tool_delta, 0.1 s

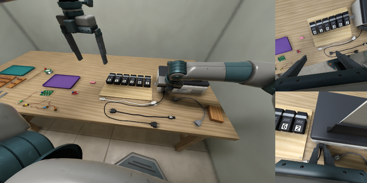R 182 471 429, 5 92 38, 99 0 -12, 18. L -221 225 415, 0 100 0, 97 0 -25, 128. Camera 516, 0 74 67, 100 0 0

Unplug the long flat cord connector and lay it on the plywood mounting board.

R481501492500499500482 L499500500500500500500
